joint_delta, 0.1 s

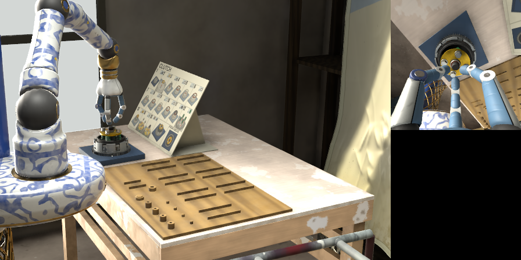R joints -82 39 -25 89 19 56 95, 279 465 136, 0 0 -100, 72 -69 0, 22, tips 0 -21 146, 15 8 147, -16 8 147. Torso joints 531. Base. Camera 144 -1590 708, 20 94 -29, 98 -21 1

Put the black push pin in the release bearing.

R477437485540477521513515t500492501i509506500m492506500 B500500500
